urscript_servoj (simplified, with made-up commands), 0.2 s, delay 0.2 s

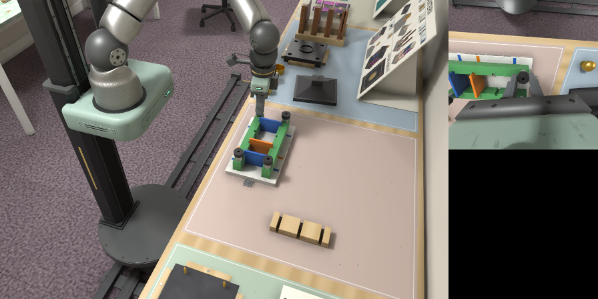R joints -64 48 -70 119 57 57 135, 468 79 78, 0 0 -100, -13 99 0, 25. Torso joints 534. Camera 661 -758 754, -25 66 -71, 94 33 -2
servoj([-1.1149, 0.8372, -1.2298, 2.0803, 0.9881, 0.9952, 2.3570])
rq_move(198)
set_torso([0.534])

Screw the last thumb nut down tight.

servoj([-1.1213, 0.8462, -1.2357, 2.0828, 0.9987, 0.9981, 2.4032])
rq_move(161)
